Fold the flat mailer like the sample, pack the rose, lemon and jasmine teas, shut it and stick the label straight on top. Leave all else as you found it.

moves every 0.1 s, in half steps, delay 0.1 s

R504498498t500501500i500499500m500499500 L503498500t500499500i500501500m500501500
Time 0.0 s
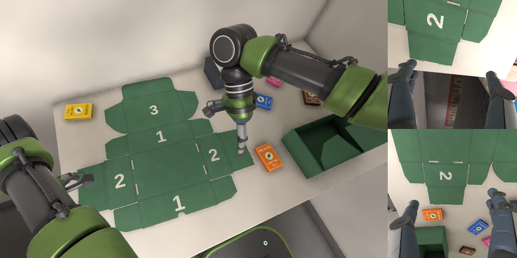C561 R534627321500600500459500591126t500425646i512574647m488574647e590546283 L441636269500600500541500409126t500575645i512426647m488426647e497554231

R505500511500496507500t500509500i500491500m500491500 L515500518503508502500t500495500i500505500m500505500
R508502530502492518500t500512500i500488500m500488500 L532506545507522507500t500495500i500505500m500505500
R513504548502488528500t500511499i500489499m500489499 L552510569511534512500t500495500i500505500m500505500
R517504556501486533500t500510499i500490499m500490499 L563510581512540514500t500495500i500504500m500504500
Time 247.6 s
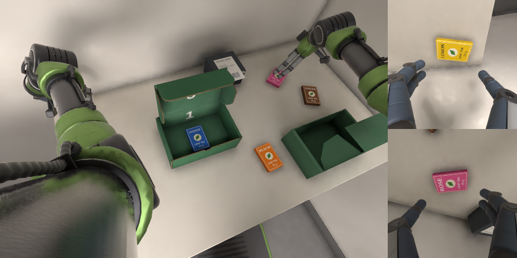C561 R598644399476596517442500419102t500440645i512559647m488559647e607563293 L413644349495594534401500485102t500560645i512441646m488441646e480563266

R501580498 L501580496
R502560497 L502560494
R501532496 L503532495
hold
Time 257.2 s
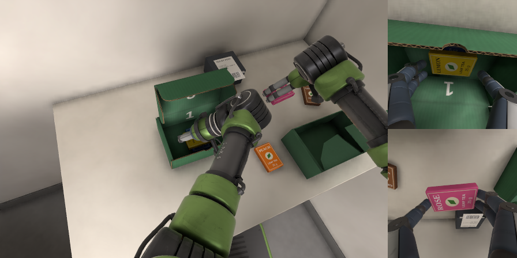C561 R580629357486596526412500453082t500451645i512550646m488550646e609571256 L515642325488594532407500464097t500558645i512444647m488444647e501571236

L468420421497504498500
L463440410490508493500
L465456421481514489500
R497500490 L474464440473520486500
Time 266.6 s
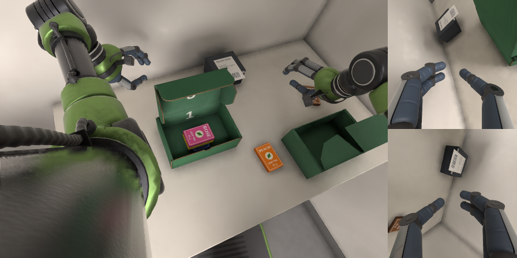C561 R583612360464552577452418532029t500476645i512523647m488522646e613569238 L474616362556565551502560420026t500522646i512479646m488479646e482561272

R523502575520528531500 L525506537489476480500
R522500584516530533500 L518502527495482487500
R521500588513532534500
R523500589511532532500
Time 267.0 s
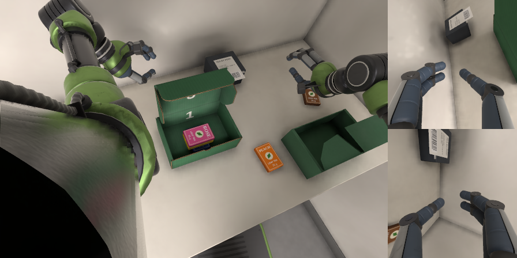C561 R587612374470536588473408528029t500476645i512523647m488522646e611570245 L478617368556563554518555418026t500522646i512479646m488479646e481559275

R522500584510530531500 L501498498500500500500
R517498559508522523500
R508498530
L501498498
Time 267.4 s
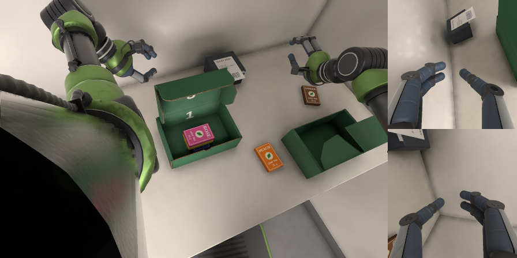C561 R590612387479526594494404526029t500476645i512523647m488522646e610571253 L478617368556562554519554418026t500522646i512479646m488479646e481559275

hold
hold
hold
hold
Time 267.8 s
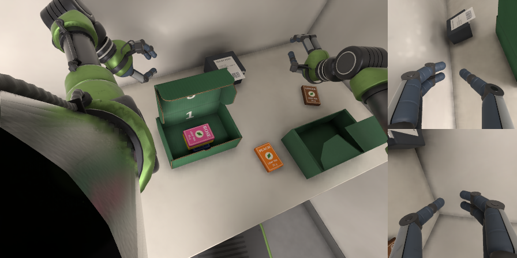C561 R590612387480526595495403525029t500476645i512523647m488522646e610571254 L478617368556562554519554418026t500522646i512479646m488479646e481559276

R500498497
hold
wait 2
B499500501
B492503505
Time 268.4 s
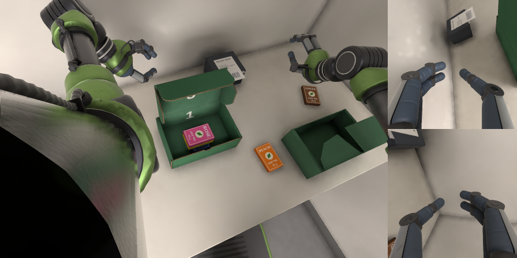C561 R590612387480526594494403525029t500476645i512523647m488522646e610571253 L478617368556562554519554418026t500522646i512479646m488479646e481559275

B478507514
B463511523
B452514529
B448516532
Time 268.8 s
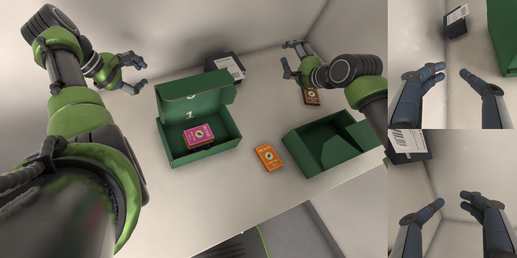C561 R579613375474526593493403525029t500476645i512523647m488522646e607571241 L468617349553563557523554419026t500522646i512479646m488479646e477560255

B449516531
B457513527
B470509520
B486504510
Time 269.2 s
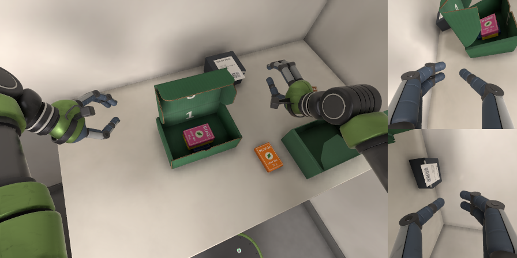C561 R564611354467525591491403523029t500476645i512523647m488522646e603571227 L455616319548562562530555422026t500522646i512479646m488479646e472559230

hold
hold
hold
hold
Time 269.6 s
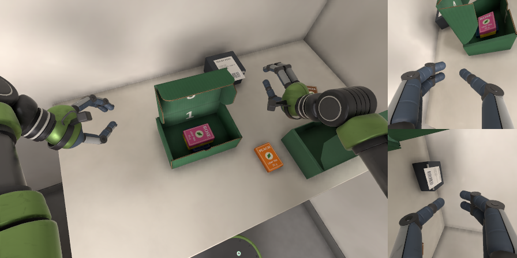C561 R564613357466526590491403525029t500476645i512523647m488522646e603571226 L455617321548563562530554422026t500522646i512479646m488479646e472559229

hold
hold
hold
hold
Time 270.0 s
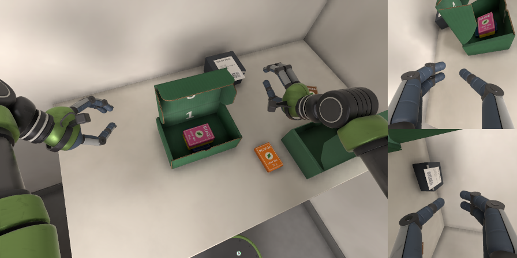C561 R564612355466526591491403524029t500476645i512523647m488522646e603571225 L455617319548562562530555422026t500522646i512479646m488479646e472559228

hold
hold
hold
hold
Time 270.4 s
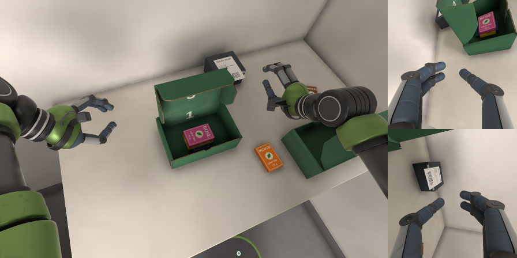C561 R564612356466526591491403524029t500476645i512523647m488522646e603571226 L455617320548562562530554422026t500522646i512479646m488479646e472559229

R499512504 L504456498510496502500
R496528512 L507416500521490505500
R495540521 L512384501530486506500
R495542521500498500500 L514376500531484507500
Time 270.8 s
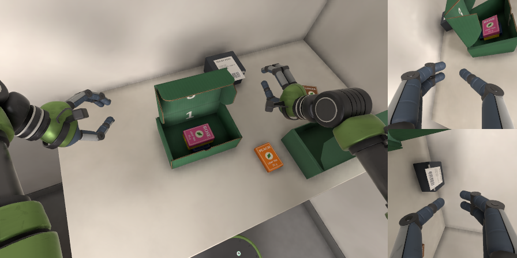C561 R563616357466526591491403524029t500476645i512523647m488522646e602571228 L456606320543558569532562429026t500522646i512479646m488479646e476563223

R496542519 L520374502531484505500
R496542519 L529380508526484501500
R495542518 L554404521517490497500
R493542520 L581432535507496493500
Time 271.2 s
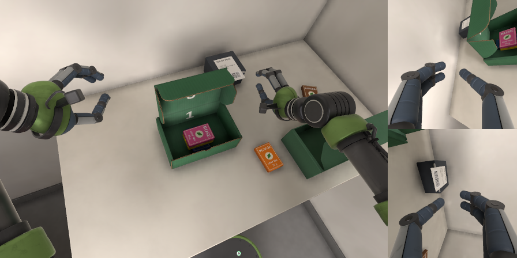C561 R562622360465526590491403524029t500476645i512523647m488522646e601571232 L459588322536548580536572441026t500522646i512479646m488479646e480565218

R493544520500498500500 L601462547499504492500
R495542521 L610482553491508491500
R495542521 L614492554487510494500
R495542521 L614498554486510495500
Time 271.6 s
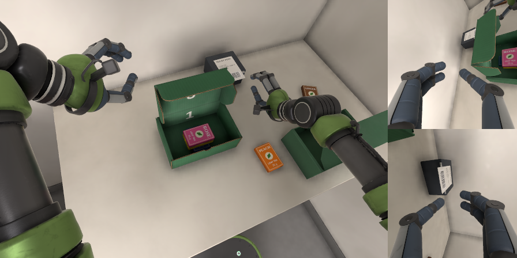C561 R561631365465525590491403524029t500476645i512523647m488522646e599570240 L478581331540548578538569438026t500522646i512479646m488479646e484565222

R495542518 L614506551482512497500
R495538518 L609518550481514499500
R496526512 L595546545477516501500
L578566538474516502500
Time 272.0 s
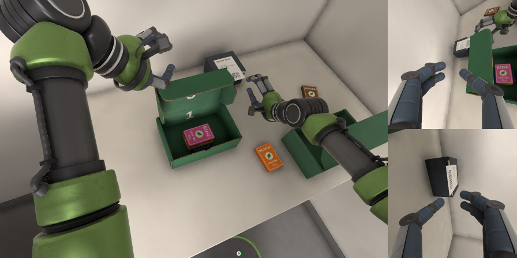C561 R560638368465525590491403523029t500476645i512523647m488522646e597569247 L497585340546556569534561428026t500522646i512479646m488479646e487561232

L550556523480512503500
hold
R500498497500498500500 L507508497497502500500
hold
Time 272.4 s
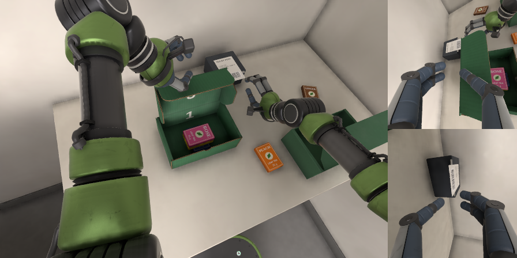C561 R560638369464526590490403524029t500476645i512523647m488522646e597569247 L503592343548562562529555422026t500522646i512479646m488479646e488558238

hold
hold
hold
L499536502500498500500
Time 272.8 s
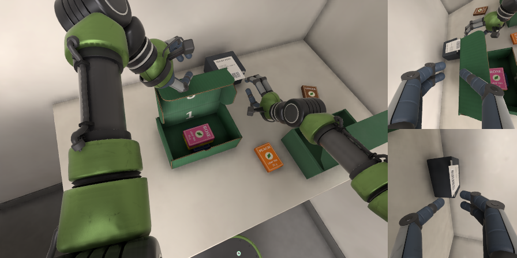C561 R560638369464526590490403524029t500476645i512523647m488522646e597568247 L503592343548562562529555422026t500522646i512479646m488479646e488558238

L497568500500496500500
L499586494
L502576487
L505566479t500504501
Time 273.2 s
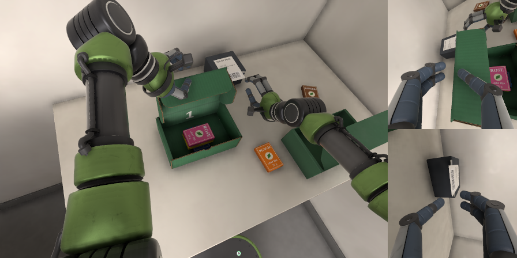C561 R560638368464526590490403524029t500476645i512523647m488522646e597568247 L503603343548562562531555422022t500518644i512479646m488479646e489559237

L510552473t500506501
L517540455502498501500t500505501m500504500
L522528442505498503500t500504501m500504500
L529534425510500507500t500498500m500504499
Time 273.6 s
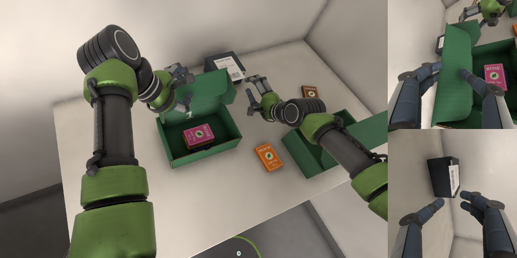C561 R560638368464526590490403524029t500476645i512523647m488522646e597568248 L505609337547560564531557424033t500523645i512472647m488474648e490562230

L532544420514500508500t500492497i500511498m500509497
L533558418514500508500t500486495i500516497m500514496
L531572421511498508500t500482493i500521495m500519494
L528564432517500507500t500486495i500516496m500513496
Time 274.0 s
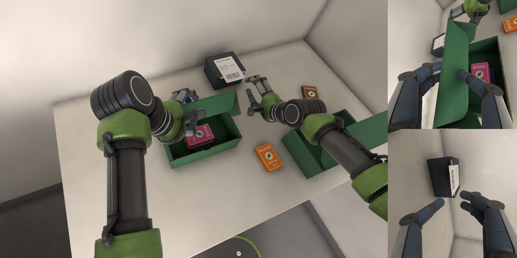C561 R560639368464526590490403524029t500476645i512523647m488522646e597568248 L511617324545556570528565429016t500514642i512480645m488482645e494568213

L523566436519500508500t500493498i500508498m500507498
L520568443519500508500t500499501i500502501m500503500
L517564455517500507500t500502501i500498501m500501500
L511546471511500505500t500503501i500497501m500501500
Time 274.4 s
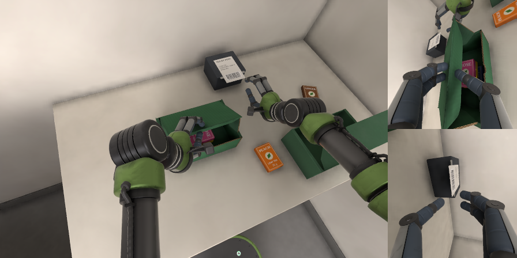C561 R560638368464525590490403524029t500476645i512523647m488522646e597568248 L514628315542550575525574437015t500514643i512483646m488480646e497571200

Lt500502501i500496501m500502500
Lt500502501i500499500m500503500
Lt500502501m500503500
Lm500503499
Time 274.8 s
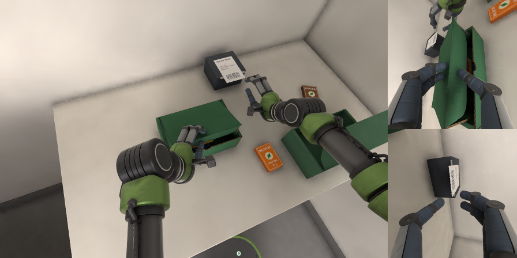C561 R560638369464526590490403524029t500476645i512523647m488522646e597568248 L515631313542549577524575439022t500518644i512481646m488477647e497571198

Li500499500
Lt500501500m500502499
hold
hold
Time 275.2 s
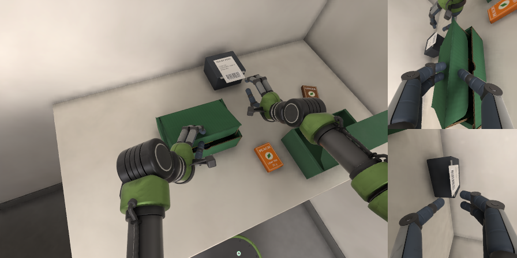C561 R560638368464526590490403524029t500476645i512523647m488522646e597568248 L515631313542549576524575439023t500519645i512480646m488477647e497571198

hold
hold
L501504496491500496500m500501500
L503508492480500491500m500501500
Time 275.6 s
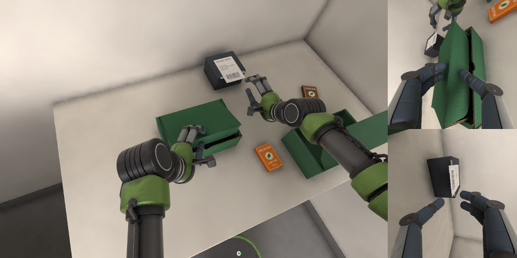C561 R560638369464526590490403524029t500476645i512523647m488522646e597568248 L515631313542550576524574438024t500519645i512480646m488477647e497571198

L505510489472500488500t500501500i500499500m500499500
L505510489469500488500t500503500i500497500m500498500
L504510488469500488500t500503500i500497500m500499499
L504512488471500489500
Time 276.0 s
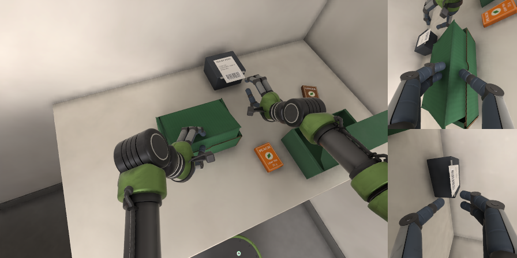C561 R560638369464526590490403524029t500476645i512523647m488522646e597568248 L516633311545559567529561426030t500522645i512478646m488472647e496570203

L504514488474500489500
R500498497 L505514486475500490500
R490500493 L505520489477500491500
R479502488500498500500 L505524489479500492500m500505499
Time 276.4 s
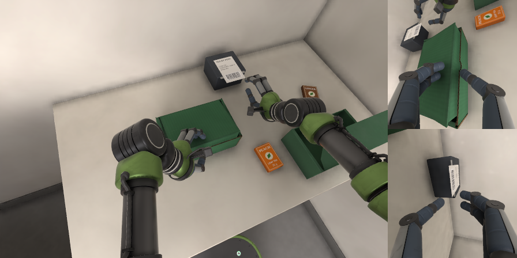C561 R560638368464526590490403524029t500476645i512523647m488522646e597568248 L516636309549566557533547418033t500523645i512477646m488470647e495569209

R471504482 L503526492485500494500
R469504481500496500500 L502526494m500506499
R479502485 L501518496
R489500492
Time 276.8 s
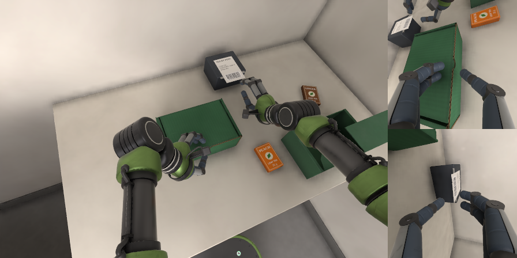C561 R555639366462526589490403524029t500476645i512523647m488522646e596569247 L517640309551568553534541415031t500523645i512477646m488472646e495568212

Lm500505500
hold
hold
R489504519500504500500t500503500i500497500m500497500
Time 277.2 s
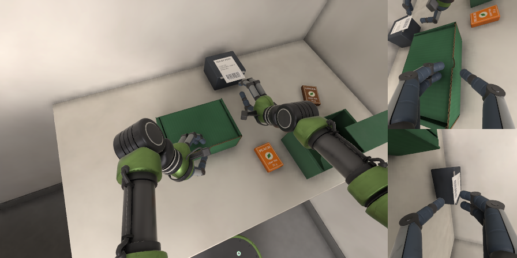C561 R554639366462526589490403524029t500476645i512523647m488522646e596569247 L517640309551568553534541415032t500523645i512477646m488472647e495568212

R480508539500506500500t500505499i500496499m500496499
R471508555500506500500t500502500i500498500m500498500 Lm500506500
R471508558t500505499i500495499m500495499
R477506547497504500500t500499500i500501500m500501500 Lm500507499
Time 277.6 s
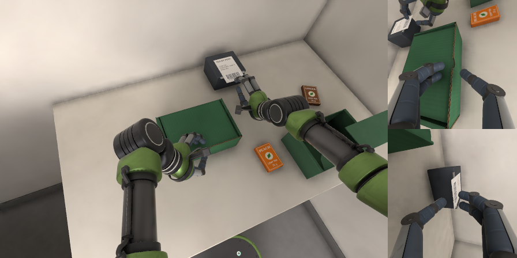C561 R550641374465525590491403524022t500480645i512519646m488519646e592565257 L517640309551568553534541415031t500523645i512477646m488472647e495569212

R485502536t500499501i500501501m500501501
Ri500502501m500502501
R497496508500500500500
R500498500
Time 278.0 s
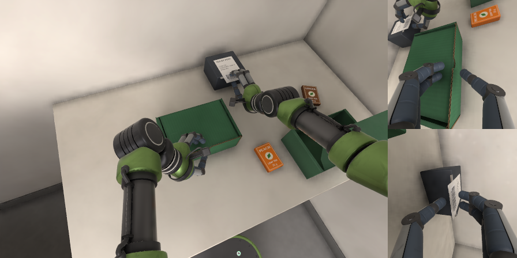C561 R548642378466526590491404525024t500479646i512520647m488520647e590562264 L517640309551568553534541415031t500523645i512477646m488473647e495569212

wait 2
Rt500505500i500495500m500495500 Lm500507499
Rt500506500i500494500
Rt500506500i500494500m500494500
Rt500506500i500494500m500494500
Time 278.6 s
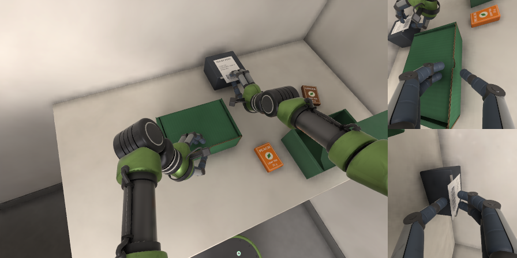C561 R548642378466526590491403525015t500484646i512516647m488516647e590562264 L517640309551568553534541415031t500523645i512477646m488473647e495569212

Rt500506500i500494500m500494500
Rt500506500i500494500m500494500
Rt500506500i500494500m500494500
Rt500505500i500494500m500494500 Lm500508499
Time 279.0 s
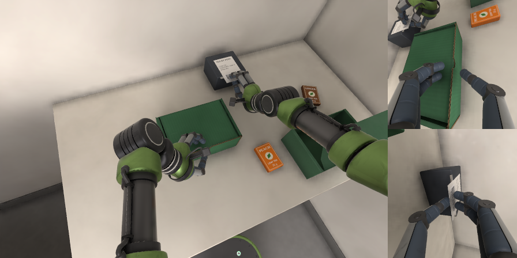C561 R548642378466526590491403525002t500491646i512509647m488510647e590562264 L517640309551568553534541415031t500523645i512477646m488473647e495569212

Rt500506497i500494498m500495498
Rt500518489i500486492m500486492
Rt500528481i500478486m500478487
Rt500529480i500476485m500476486
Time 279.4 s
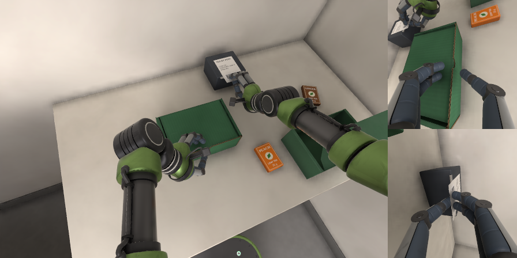C561 R548641379466526590491403524000t500494644i512507647m488507646e590562264 L517640309551568553534541415031t500523645i512477646m488473647e495569212

Ri500475486
hold
hold
R502500490 Lm500508498
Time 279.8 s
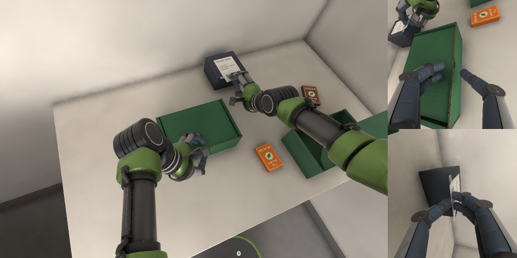C561 R548641379466526590491403524000t500495644i512506646m488507646e589562264 L517640309551568553534541416031t500523645i512477646m488473647e495569212

R507498483
R510496475
R513494468
R513488465t500525484i500474485m500475486
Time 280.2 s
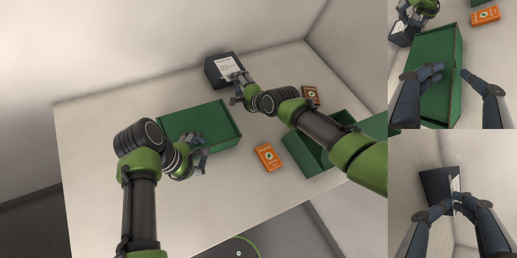C561 R549641378466526590491403524000t500496643i512507647m488507646e590563262 L517640309551568553534542415031t500523645i512477646m488474646e495569212

R513484465t500522486i500472483m500472484 Lm500508499
R515480462498500499500t500519489i500471482m500470482
R518472454497500498500t500515492i500469481m500469481
R522462442496500499500
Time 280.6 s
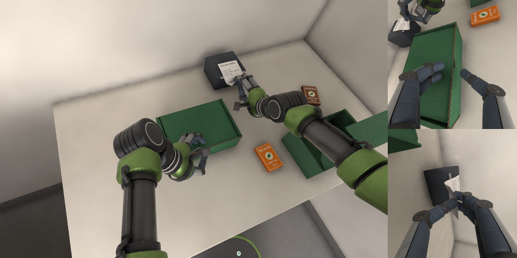C561 R551638371466527590491404525000t500502639i512509648m488510648e594567251 L517640309551568553534541415031t500523645i512477646m488473647e495569212

R526454428494500498500t500513494i500471482m500471482
R529436425496500499500t500510496i500473484m500473484
R527422431497500498500t500512494i500471482m500471482 L501504496
R519414452t500515492i500469480m500469480 L501500498
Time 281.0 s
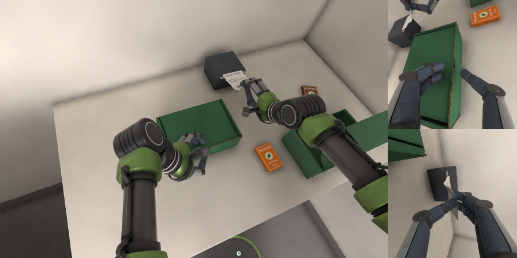C561 R556629359466530589490405528000t500501640i512509648m488509648e600571235 L517640309551568553534541415031t500523645i512477646m488473647e495569212

R504414471498500499500 L496492502
R472432470498500499500t500514493 L478472517
R441452456496498499500m500468479 L455450532497500498500
R418474440494498498500t500509497i500472483m500472483 L431440549495500497500t500502500i500499500m500499500
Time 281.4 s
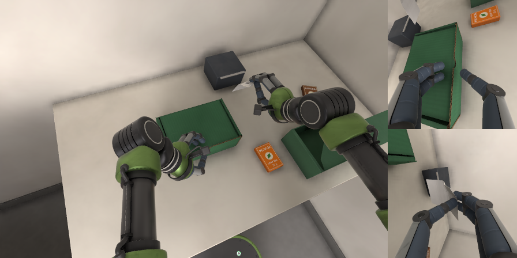C561 R555616353467532589489405530000t500501640i512509648m488509648e602571228 L515637310551568553534540415028t500523645i512477646m488480646e494568214

R408486433492498497500t500505500i500475485m500475485 L417440559492500497500t500503500m500495501
R403494429492500497500 L411446564492500497500i500499500
R403498429492498497500 L413450561492500497500t500502501
R405498430494498498500 L438464542494500498500i500499500
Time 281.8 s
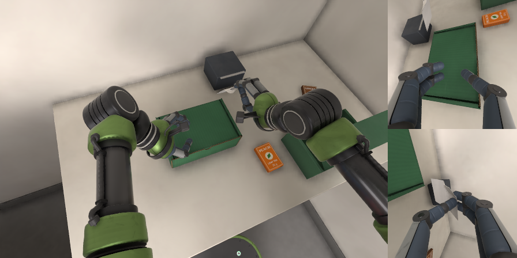C561 R539614342467537587487407534000t500500641i512509648m488509648e602571227 L501628320552569550535536413033t500526645i512476646m488476646e487563228

R405498430492498497500
R406498429492498497500
R411496432492498497500t500505499i500474484m500474484
R439498452
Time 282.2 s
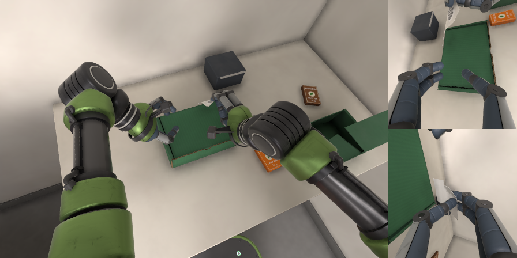C561 R523614330467541585485409538000t500500641i512509648m488509648e600571229 L495624324553570548535534413034t500527646i512475646m488476646e485561232

R468498475
hold
hold
hold
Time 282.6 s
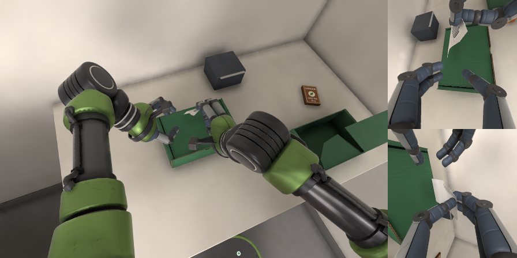C561 R516614326467543584484409539000t500500641i512509648m488509648e598571230 L495624324553570548535534413034t500527646i512475646m488476646e485561232

hold
L501498498
R500502500 Lt500495499i500503500m500504500
R497514505500498500500i500473483m500474483 Li500504500m500505500
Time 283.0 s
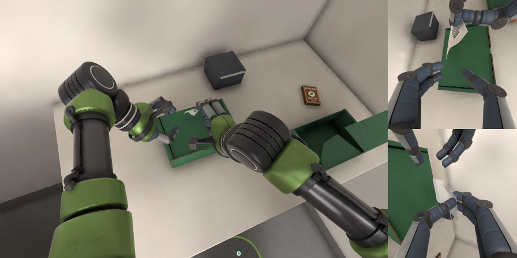C561 R517614326467543584484409540000t500500641i512508648m488509648e598571230 L495624324553570548535534413033t500526646i512476646m488476646e485561232

R494528505500496500500 Lt500495500
R501540488496496499500 Lt500496500i500504500m500505500
R511548466491498496500 L503500500t500496500i500504500m500505500
R517552455489500495500 L511502508t500495500i500504500m500505500
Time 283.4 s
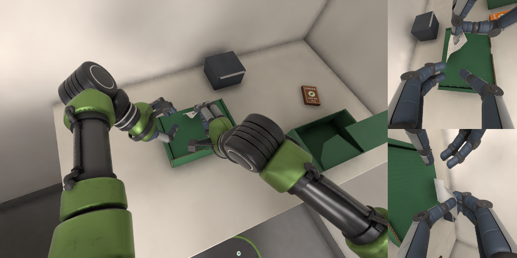C561 R516620325465545583483410541000t500499642i512508648m488508647e598571230 L495625324553570548535534413021t500520645i512480646m488482647e485561232

R518554457489500495500 L525506517500502500500t500496500i500504500m500505500
R515554464488500496500 L544516528t500496500i500504500m500505500
R512552472488500496500 L559526532t500496500i500504500m500505500
R508546481491500496500 L571534535t500496500i500504500m500505500
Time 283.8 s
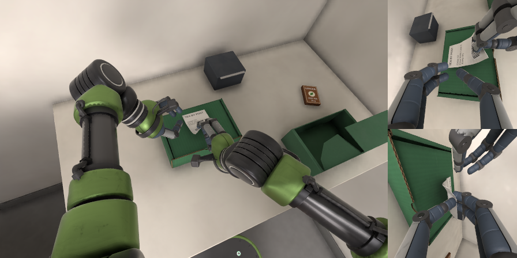C561 R519628319467550580481414546000t500499642i512508648m488508647e600571229 L500626328553570548534534412012t500515645i512484646m488487647e486559235

R506536487492500497500 L576538531t500496500i500504500m500505500
R503526492 L566538527t500496500i500504500m500505500
R502518494 L553538518t500496500i500504500m500505500
R501510496498500499500t500508498i500472482m500473482 L532534510t500496500i500504500
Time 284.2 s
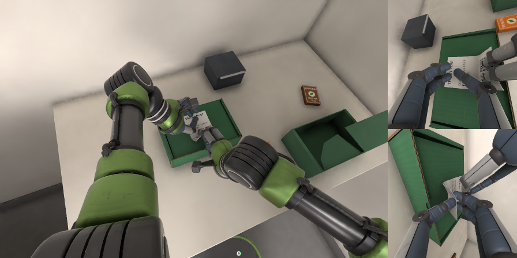C561 R520635317468554578480416550000t500499642i512508648m488508647e599571229 L513634334553570548534534412001t500510645i512490646m488494647e489554244

R501508496t500509497i500470480m500471480 L515528503t500496500i500504500
Rt500512495i500469479m500469478 L507520497i500504501
Rt500513494i500468478m500468477 L503514495i500504501
Rt500513495i500467477 Lt500493497i500505498m500507498
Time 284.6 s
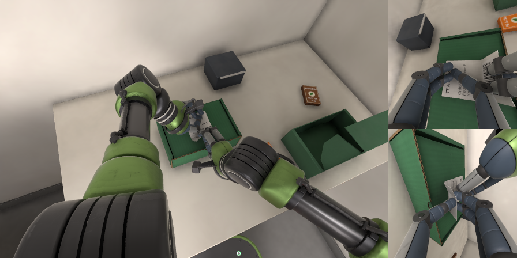C561 R520635317468554578480416550000t500500641i512508647m488508647e599571229 L514636335553569548534535412000t500506645i512494647m488495646e490552248

Lt500482490i500513492m500515493
Lt500479487i500515491m500518491
Lt500488493i500509495m500513494
R500500500500500500500 Lt500496498i500504498m500508497
